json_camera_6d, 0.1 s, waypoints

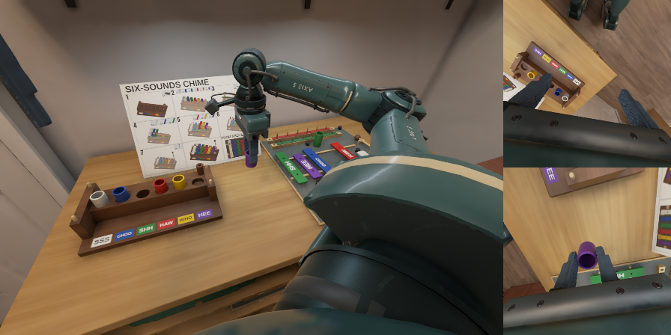R -2 -34 518, 0 79 61, -32 -58 75, 30. L -240 -24 147, 0 78 62, -67 46 -59, 110. Base. Head -48 38. Camera 442, 0 -78 -62
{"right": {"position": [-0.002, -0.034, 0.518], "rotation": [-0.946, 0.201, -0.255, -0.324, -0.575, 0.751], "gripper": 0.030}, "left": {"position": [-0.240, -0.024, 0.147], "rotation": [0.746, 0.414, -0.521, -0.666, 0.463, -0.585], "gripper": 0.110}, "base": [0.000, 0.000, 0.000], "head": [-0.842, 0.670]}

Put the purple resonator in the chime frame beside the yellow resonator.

{"right": {"position": [-0.107, -0.024, 0.514], "rotation": [-0.946, 0.205, -0.252, -0.325, -0.576, 0.750], "gripper": 0.024}, "left": {"position": [-0.240, -0.024, 0.147], "rotation": [0.746, 0.414, -0.521, -0.666, 0.464, -0.585], "gripper": 0.110}, "base": [0.001, 0.000, 0.000], "head": [-0.840, 0.669]}
